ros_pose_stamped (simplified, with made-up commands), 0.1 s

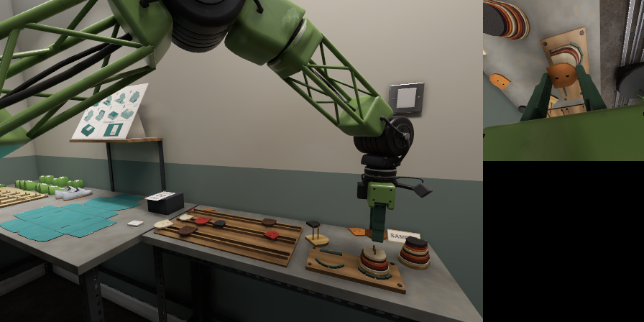R 1010 -255 96, 1 0 -100, -87 -49 0, 44. Base. Camera 460 -479 357, 56 81 -14, 82 -57 -2
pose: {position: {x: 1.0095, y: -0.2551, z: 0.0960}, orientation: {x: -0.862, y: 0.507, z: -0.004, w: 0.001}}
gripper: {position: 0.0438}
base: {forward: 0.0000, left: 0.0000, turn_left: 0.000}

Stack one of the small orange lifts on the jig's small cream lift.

pose: {position: {x: 1.0090, y: -0.2552, z: 0.0923}, orientation: {x: -0.862, y: 0.507, z: -0.003, w: 0.001}}
gripper: {position: 0.0353}
base: {forward: 0.0001, left: -0.0001, turn_left: 0.000}
